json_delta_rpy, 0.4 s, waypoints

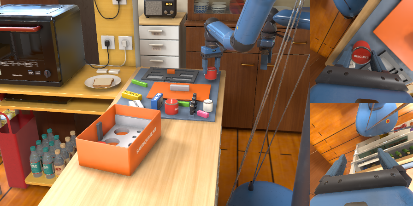R 145 -218 120, 0 0 -100, 0 100 0, 94. L 398 -178 68, 1 0 -100, 72 70 0, 55. Base. Camera -119 1525 707, 40 -82 -42, -90 -43 -3

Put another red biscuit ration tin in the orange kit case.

{"right": {"position": {"x": -0.2, "y": 0.2, "z": 0.1}}, "left": {"position": {"x": 14.2, "y": 76.4, "z": 87.6}, "rotation": {"roll": -2.0, "pitch": -2.0, "yaw": -0.5}, "grip": 0.48}, "base": {"forward": 0.1, "left": 0.1, "turn_left": 0.0}}
